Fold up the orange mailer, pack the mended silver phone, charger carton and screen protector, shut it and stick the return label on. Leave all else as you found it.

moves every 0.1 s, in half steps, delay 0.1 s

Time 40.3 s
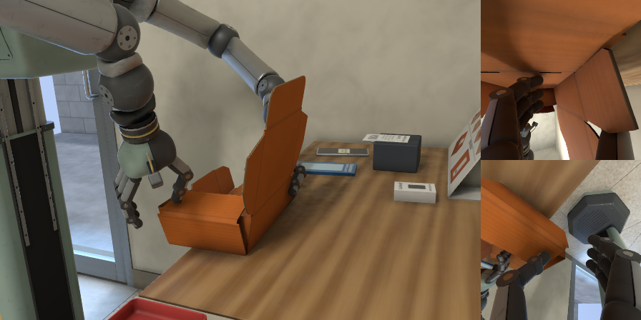C516 R459569434511591541406523475062t500471644i523550647m500550646r477550647e405474354 L512582477489555417597487479056t500538645i523464647m500464646r477464646e485506594

R476504505519538489500t500483502
R483504511519540487500t500483500
R487504513517540487500t500484499
R487506515515540485500t500486499
R489506515515542485500t500489499e440520500
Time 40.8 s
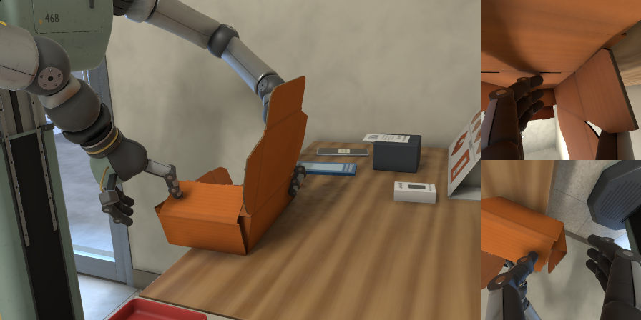C516 R455570437538580546407535515083t500449645i523550647m500550646r477550647e383481351 L512582477489555417597487479056t500538645i523464647m500464646r477464646e485506594

R491506515515540485500t500492499e450520501
R493506516511540483500e466530506
R497506518507542486500
R503504522505544486500t500501500
R505506520501540488500t500504500
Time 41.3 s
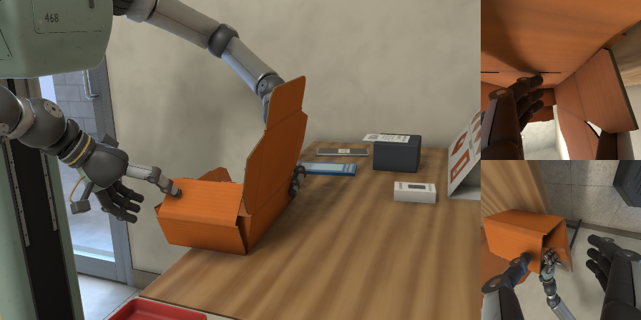C516 R454571441564570533426544552090t500442644i523550647m500550646r477550647e377491353 L512582477489555417597487479056t500538645i523464646m500464646r477464646e485506594

R503504512500524494500t500506501
R500502504t500507501
Rt500506501
R500502500500500500500t500506500
Li500493502
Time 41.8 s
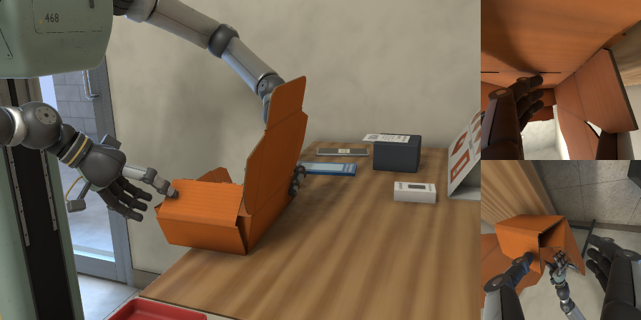C516 R455572442569568525433545559085t500448645i523550647m500550646r477550647e379497354 L512582476489555417597487479056t500538645i523464646m500464646r477464646e485506594

Rt500504500
R500500502
Lt500497500
Lt500493500
Lt500490499
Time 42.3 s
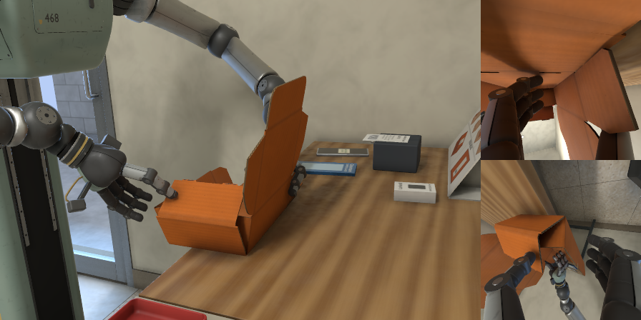C516 R455572442569568525433545559083t500449645i523550647m500550646r477550647e379497354 L512582476489555417597487479055t500537645i523463646m500464646r477464646e485506594

Lt500488499
Rt500501500 Lt500487499
hold
hold
hold
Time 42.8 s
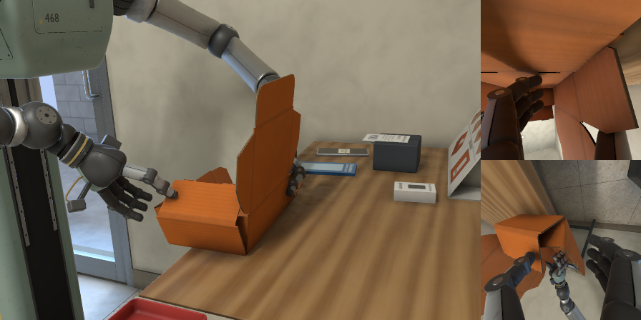C516 R455572442569568525433545559083t500449645i523550647m500550646r477550647e379497354 L512582476490555417597487479048t500530645i523462646m500464646r477464646e485506594

hold
hold
R522502497500502500500t500501500
R546504491500504500500t500500499
R554504491500504500500t500499500
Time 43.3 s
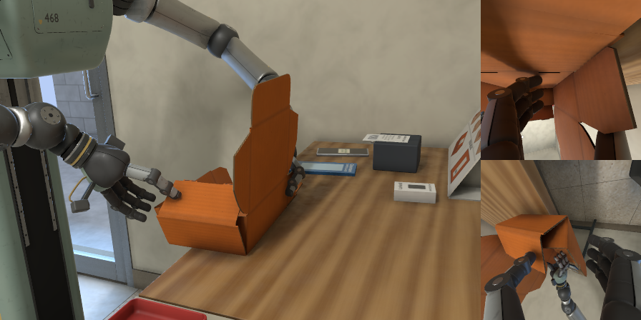C516 R459572442569568524434545560083t500450645i523550647m500550646r477550647e382497355 L512582476490555417597487479048t500530645i523462646m500464646r477464646e485506594

R550504495500502502500
R543504510505500510500
R535506522507496518500
R529510518508486528500
R520514507506476534500r500499500e576448504
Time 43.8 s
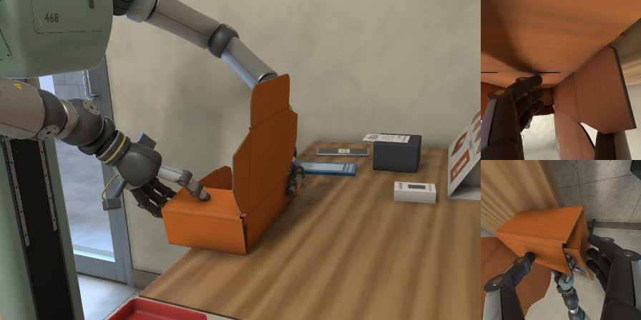C516 R470574445560574530428535559084t500449645i523550647m500550646r477551647e396493355 L512582476490555417597487479048t500529645i523462646m500464646r477464646e485506594

R508514496498470536500t500499500
R495514490490464535500
R491510486486460529500
R489506485483460523500
R489504485485456517500t500501501
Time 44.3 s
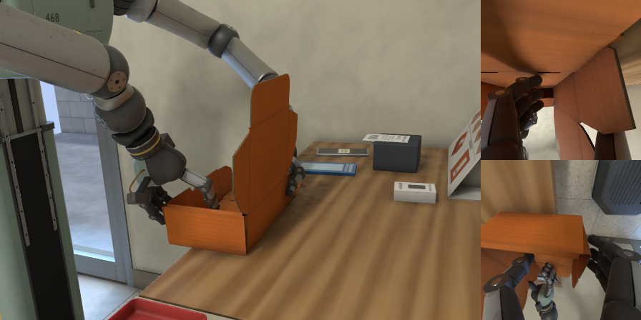C516 R470576443528589536406517530086t500446645i523550647m500550646r477550647e413482358 L512582476489555417597487479047t500529645i523462646m500464646r477464646e485506594

R491502484487452511500t500502501
R491502486486452507500t500503501
R493502486488454505500
R495500484488454505500t500504500e537476518
R493500484488454503500t500505500e541472522
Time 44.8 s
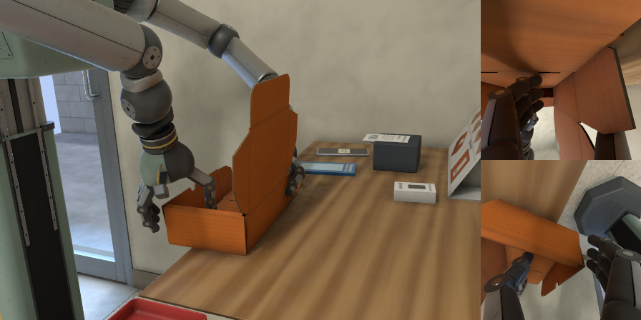C516 R468576438507594533402513484087t500446645i523550647m500550646r477550647e422476362 L512582476490555417597487479047t500529645i523462646m500464646r477464646e485506594

R493500486488454503500e541474524
R493500484486452505500t500505500e542482526
R493500486486454505500e540482528
R493500486488456503500t500505500e536480526
R497498490492472502500
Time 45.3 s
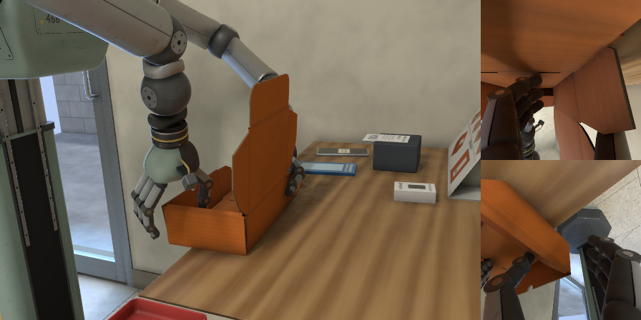C516 R466576435493597522418507443085t500447645i523550647m500550646r477550647e432469368 L512582476489555417597487479047t500529645i523462646m500464646r477464646e485506594

R498502494496490502500
hold
Rt500505500
R498502500500500500500t500503500i500499500m500498500r500499500
R502506500496490498500t500501500i500496500m500495500r500495500
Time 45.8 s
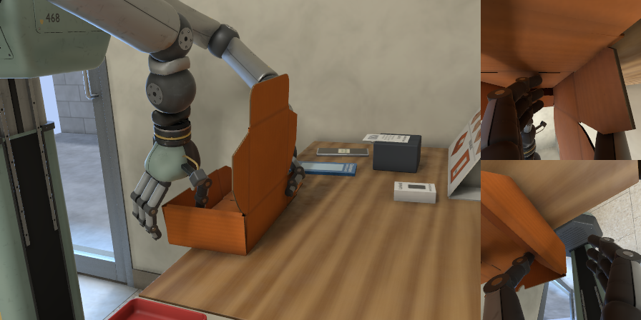C516 R466576434492598520421506439085t500447645i523550647m500550646r477550647e433469369 L512582476489555417597487479047t500529645i523462646m500464646r477464646e485506594

R506510502490478497500m500495500
R510514503486472495500i500495500m500494500r500495500
R512518503486470495500i500495500m500495500r500495500
R512522501488472493500i500495500m500495500r500495500
R512526501487472491500i500495500m500495500r500495500
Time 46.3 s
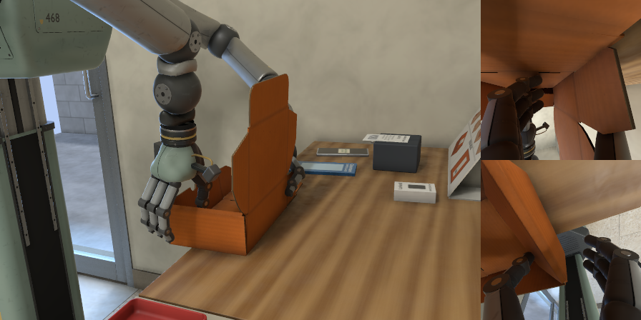C516 R469580435494600507439502420078t500447645i523544647m500543646r477543647e441468376 L512582476489555417597487479047t500529645i523462646m500464646r477464646e485506594

R512532501489472491500i500495500m500495500r500495500
R514538501491472488500i500495500m500495500r500495500
R510528501494482492500i500495500m500495500r500495500
R504512500i500495500m500495500r500495500
R502504500i500495500m500495500r500495500
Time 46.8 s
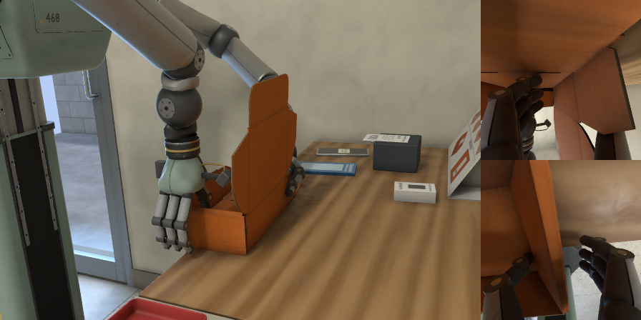C516 R472586435500600500456500410072t500446644i523537647m500536646r477536647e445471381 L512582476489555417597487479047t500529645i523462646m500464646r477464646e485506594

Ri500495500m500495500r500495500
R500502500i500495500m500495500r500495500
R500502502i500495500m500495500r500495500
R502500502i500495500m500495500r500495500
Ri500495500m500495500r500495500
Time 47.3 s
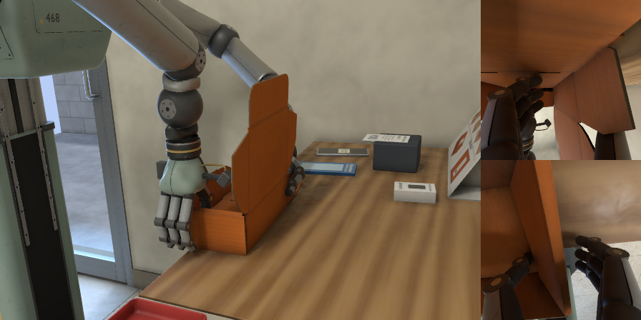C516 R472586436500600500455500410065t500446644i523530647m500529646r477529647e446471382 L512582476489555417597487479047t500529645i523462646m500464646r477464646e485506594

R500500500i500494500m500495500r500495500
R500500502i500494500m500495500r500495500
Ri500494500m500495500r500495500
R500500502i500494500m500495500r500495500
Ri500494500m500495500r500495500
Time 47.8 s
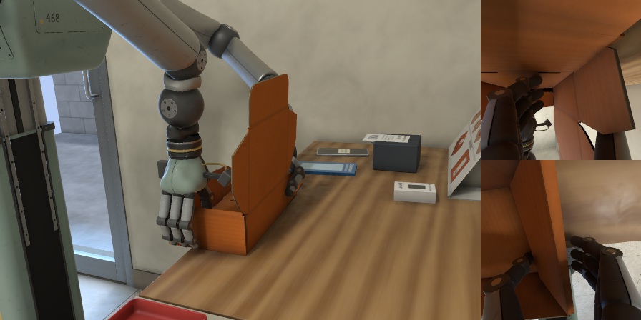C516 R472586436500600500455500411058t500447644i523522647m500522646r477522647e446471382 L512582476489555417597487479047t500529645i523462646m500464646r477464646e485506594

R502502500i500494500m500495500r500495500
R502502500i500494500m500495500r500495500
R500500502i500494500m500495500r500495500
R500500502i500494500m500495500r500499500
Rt500508500i500497499m500498499r500497499
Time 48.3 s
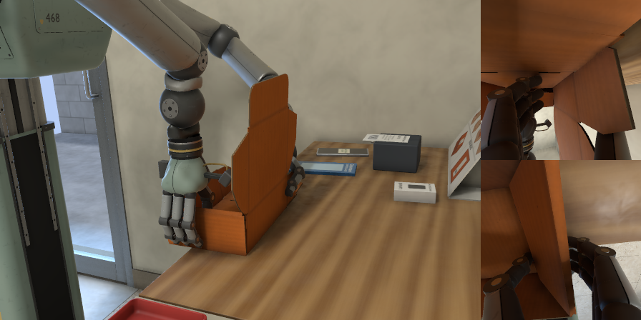C516 R472586437500600500455499411052t500447645i523515647m500517647r477518647e447471383 L512582476489555417597487479047t500529645i523462646m500464646r477464646e485506594

R502500504t500522499i500492496m500492497r500491496
R502500504502500498500t500534496i500486494m500487494r500485494
R500498502508500496500t500536494i500483492m500483493r500482493
R500496500516500491500t500530493i500480492m500480493r500479493
R500496498519500489500t500525492i500477491m500478492r500477492
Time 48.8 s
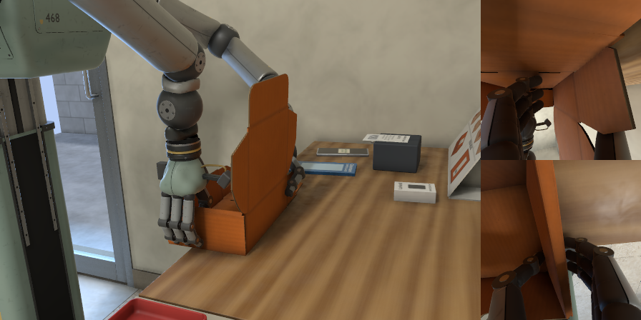C516 R472587436502600504455505411027t500468644i523511645m500512645r477513645e443472379 L512582476489555417597487479047t500529645i523462646m500464646r477464646e485506594

R500496498521500489500t500524492i500478492m500479493r500477492
R500496498521500489500
R502496500518500491500r500481493
R502496502502500500500r500483493
R504494506482500509500
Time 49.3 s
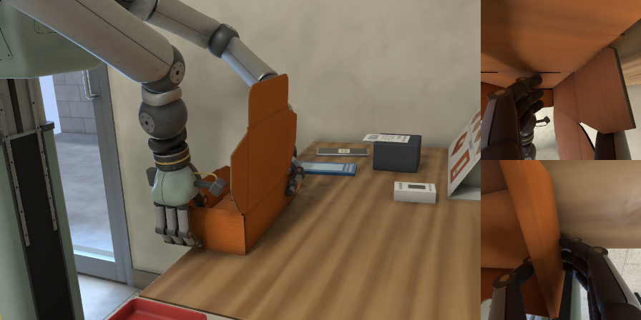C516 R471587434507599515456517412022t500465645i523504645m500506645r477507645e435473371 L512582476490555417597487479047t500529645i523462646m500464646r477464646e485506594

R506494508471500514500e572480568
R506496506471500514500e571482576
R504498504479500509500
hold
hold
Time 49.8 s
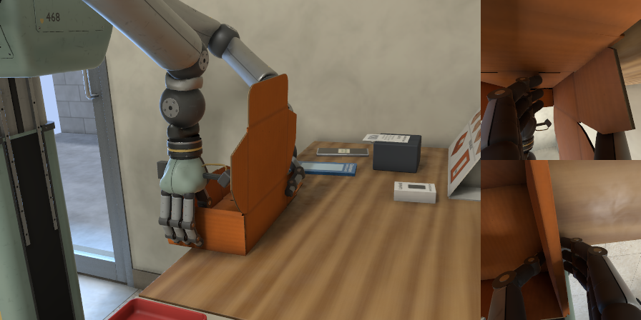C516 R471586435498600496456495410021t500468643i523506646m500507646r477508647e448470384 L512582476489555417597487479047t500529645i523462646m500464646r477464646e485506594

R500500498510500495500
R500500498519500489500
R500500498523500487500
R500498500525500488500
R502498502525500488500
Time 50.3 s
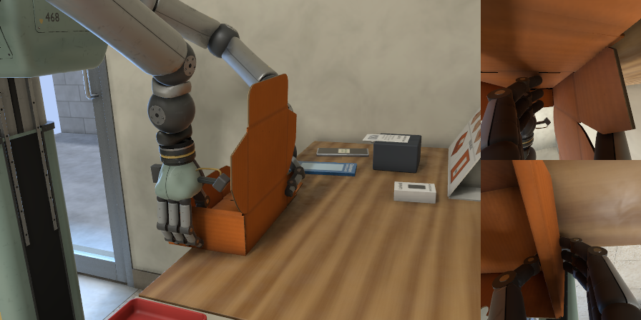C516 R471587434505599512456513411022t500467644i523505646m500506645r477507646e438472373 L512582476489555417597487479047t500529645i523462646m500464646r477464646e485506594

R502496504523500487500
R504496506508500496500
R504496508488500505500
R506494508479500509500
R506496508477500511500
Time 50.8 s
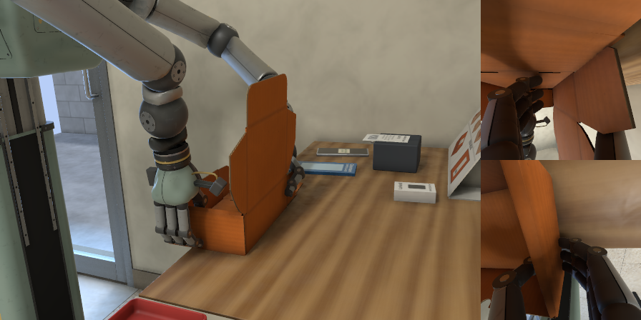C516 R471587434505599511456512411021t500467644i523504645m500506645r477507646e438472373 L512582476489555417597487479047t500529645i523463646m500464646r477464646e485506594

R506496506477502511500
R504498504477502511500
R504498502484500507500
hold
R502500500
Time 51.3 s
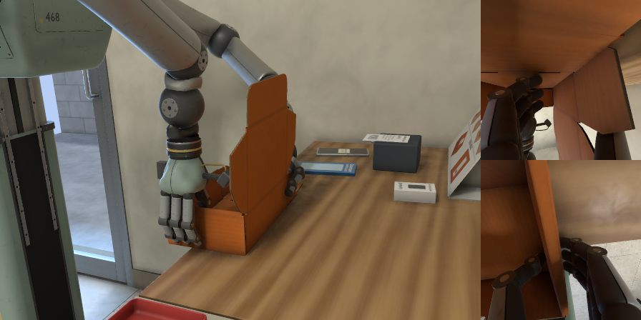C516 R471586435498600497456496410020t500470643i523505646m500507646r477508647e447471383 L512582476489555417597487479047t500529645i523462646m500464646r477464646e485506594

hold
Rt500522494m500484491r500482491
R502500500508500496500
R500500498521500491500
R500500498527500486500
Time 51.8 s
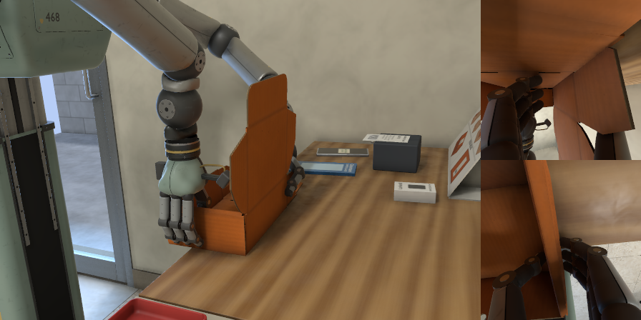C516 R471586435502600504456505410020t500469643i523505646m500506646r477508647e442471378 L512582476489555417597487479047t500529645i523462646m500464646r477464646e485506594

R500500500527500486500
R502498502527500486500
R502496504525500487500
R504496506508500496500
R506494508486500505500t500525492i500486494m500487494r500486493e540488530
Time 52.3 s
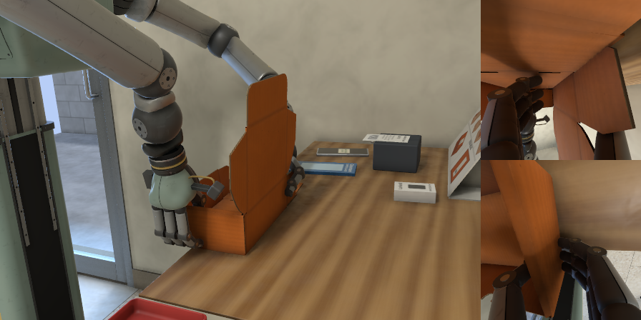C516 R471587434510597522457524413020t500467644i523503645m500504644r477505645e430475367 L512582476490555417597487479047t500529645i523463646m500464646r477464646e485506594

R509494510477500511500e567478554
R507494510475502513500
R506496508473502512500
R506498506473500512500
R504498504482500509500
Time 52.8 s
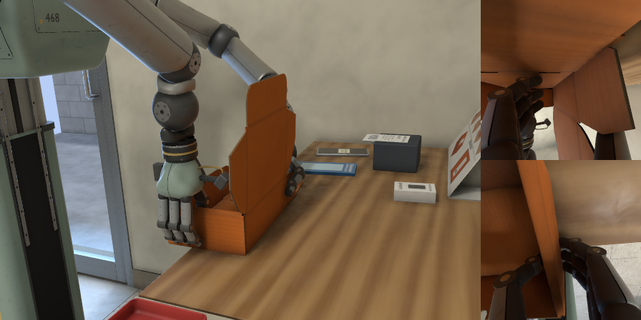C516 R471586435499600498456498410018t500470643i523505646m500506646r477507646e446471382 L512582476489555417597487479047t500529645i523463646m500464646r477464646e485506594

hold
Rt500521494i500484491m500484492r500483491
hold
Rt500500499i500499500m500499500r500500501
Rt500477500i500500501m500499500r500500501
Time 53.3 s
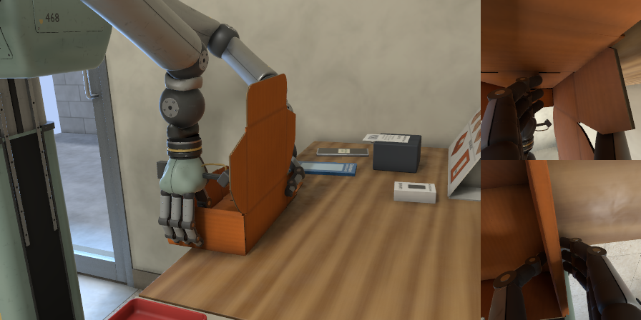C516 R471586435498600496456496410019t500470643i523506647m500507646r477508647e448470384 L512582476489555417597487479047t500529645i523463646m500464646r477464646e485506594

Rt500470500i500499500m500499500r500499500
Rt500468499m500498499
Rt500471496r500498498
Rt500487498
Rt500509501
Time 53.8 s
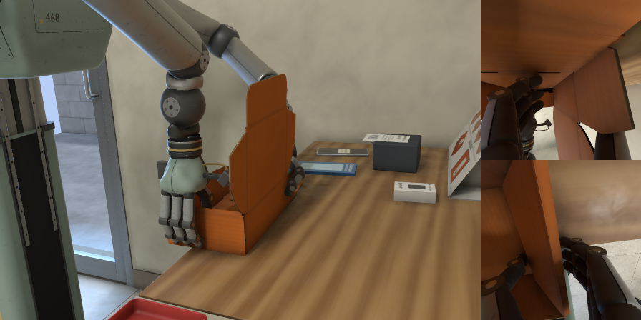C516 R471586435497600496456495410057t500433641i523507648m500508647r477509647e448470384 L512582476489555417597487479047t500529645i523463646m500464646r477464646e485506594

hold
hold
Rt500532500
Rt500532499
Rt500532498
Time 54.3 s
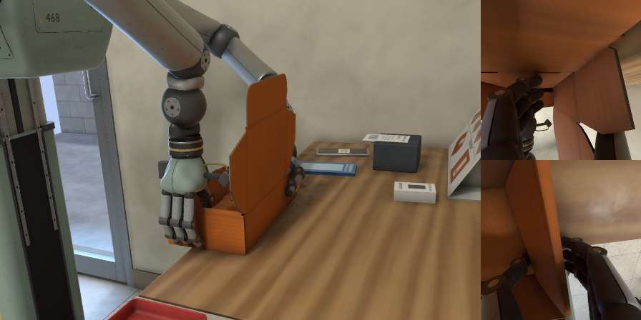C516 R472586435497600495456494411043t500449644i523508648m500510647r477511647e448470385 L512582476489555417597487479047t500529645i523463646m500464646r477464646e485506594

Rt500532496
Rt500532495
Rt500532494
Rt500507501i500496497m500496499r500495499
Rt500522500i500494496m500488494r500485494
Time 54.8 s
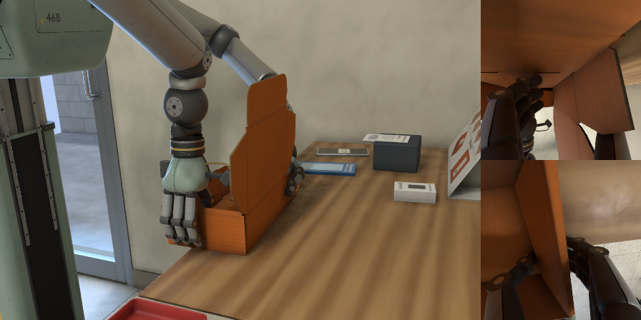C516 R472586436497600495456494411041t500454645i523511648m500512648r477514648e449470386 L512582476489555417597487479047t500529645i523462646m500464646r477464646e485506594

hold
Rt500524500i500495497m500490495r500487495
Rr500489495
hold
Rt500522499i500495497
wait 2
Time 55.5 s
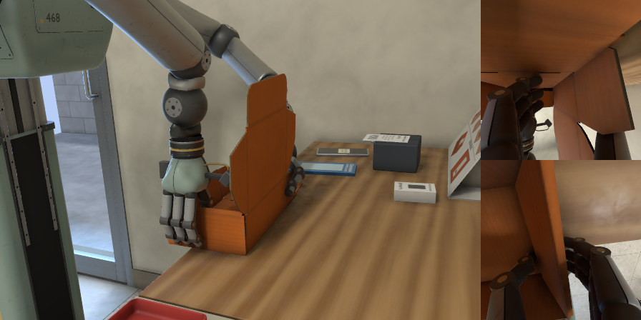C516 R472586435497600495456495410039t500454647i523510646m500511647r477512647e448471385 L512582476489555417597487479047t500529645i523462646m500464646r477464646e485506594

hold
R498498496492500502500
R498498496484500507500
R498496498481500509500
R498500496479502511500
R498502494477502511500i500494497
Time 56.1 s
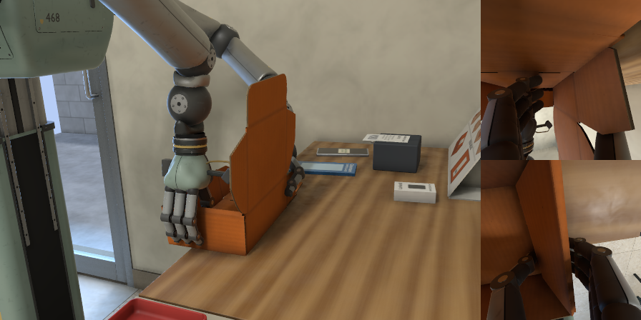C516 R472586436494599486457485411040t500454647i523511646m500512647r477513647e454470393 L512582476489555417597487479047t500529645i523463646m500464646r477464646e485506594

R498504494477502511500i500493496m500489495r500487494
R498508492481500509500
R496510492
hold
R495510490490502507500
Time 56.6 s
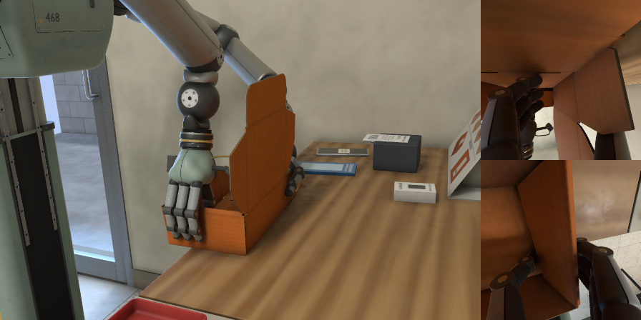C516 R472585436490597478457476413041t500454647i523512646m500513648r477514648e457470399 L512582476489555417597487479047t500529645i523463646m500464646r477464646e485506594

hold
hold
R493508488500500500500t500509499i500498500m500495498r500494498
R493504488510500495500t500516496i500492497m500489495r500488495
R493498488516500493500t500529493i500487495m500484493r500483493
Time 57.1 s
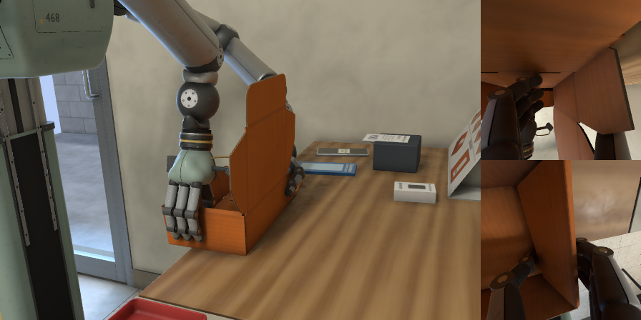C516 R472585436492598482457480412041t500453647i523511646m500512647r477513647e454470394 L512582476489555417597487479047t500529645i523463646m500464646r477464646e485506594

R494492492519500491500t500536491i500487494m500484493r500483493 Lt500507500
R494490494521500489500m500486495r500485494 Lt500512499
R496490494521500489500t500534492i500487495m500483494r500482493 Lt500517498
R498492494514502493500i500486494m500482493r500481492 Lt500515497
R498496496506502498500t500532491i500485494r500481492 Lt500509498
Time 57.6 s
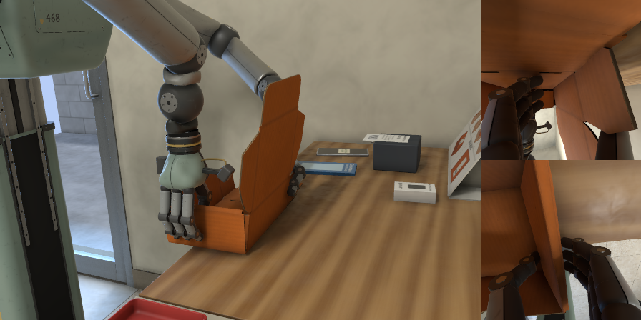C516 R472584435501600500456501410031t500459645i523507645m500508646r477509646e444469380 L512582476489555417597488479059t500540644i523464646m500464646r477464646e485506594

Lt500498500
Lt500491502
Lt500489502
Lt500490501
Lt500487501
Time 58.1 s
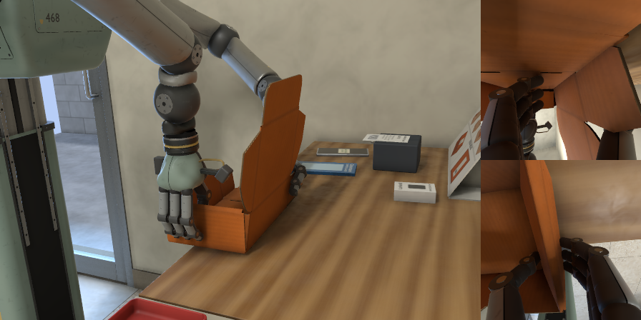C516 R472584435501600501456502410030t500459645i523506645m500507646r477508647e444469379 L512582476489555417597488479057t500539645i523465646m500464646r477464646e485506594

Lt500486500
Lt500485500
hold
Lt500493499
Lt500499498
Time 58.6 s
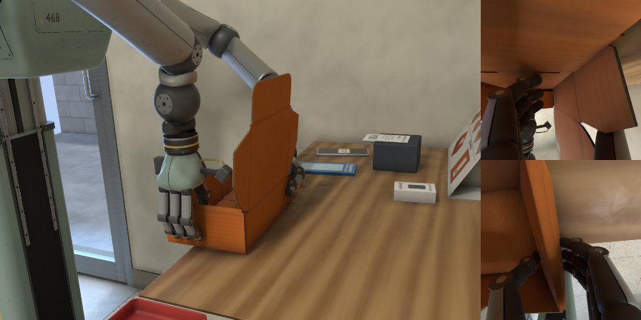C516 R472584435501600501456502410030t500459645i523506645m500507646r477508647e444469379 L512582476489555417597487479046t500528646i523462646m500464646r477464646e485506594

hold
hold
hold
R500498500494500502500
R500500500488500507500
